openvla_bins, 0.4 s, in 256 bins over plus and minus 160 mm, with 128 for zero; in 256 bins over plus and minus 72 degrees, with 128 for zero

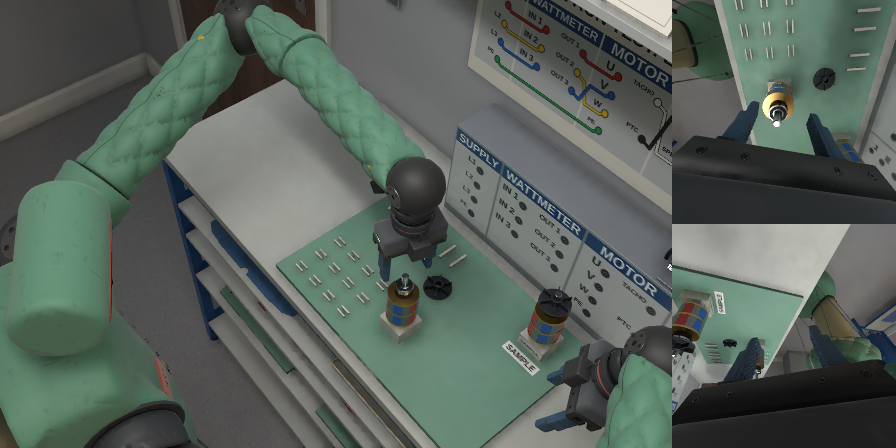R 314 258 1115, -42 42 80, -38 72 -58, 68. L 119 72 1302, 0 62 79, 93 -28 22, 68. Camera 1246, 0 -62 -78

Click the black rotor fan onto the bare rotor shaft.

128 128 128 128 128 128 158 159 123 190 127 135 135 157
